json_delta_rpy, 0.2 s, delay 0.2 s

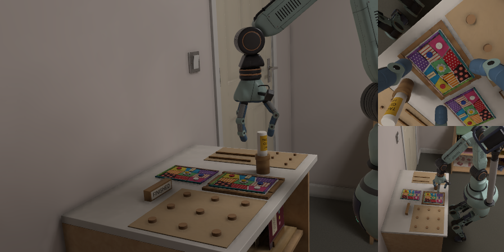R 313 121 977, 0 0 -100, 97 26 0, 80, tips 0 -48 147, 41 24 147, -41 24 147. Base. Camera 51 1199 1253, 38 -90 -22, -93 -37 -7

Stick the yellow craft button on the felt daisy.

{"done": true}
